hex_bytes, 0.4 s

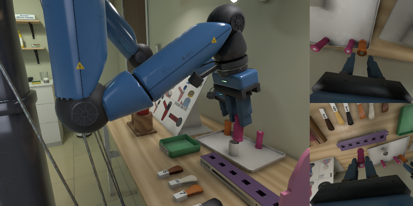R 204 165 446, 26 96 11, -34 -1 94, 24. L 318 279 802, 25 96 11, -39 0 92, 37. Base. Camera 377, -1 26 97, 100 3 0

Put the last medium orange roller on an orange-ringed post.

800800800800800800C768388008CF8008008009A8800800800
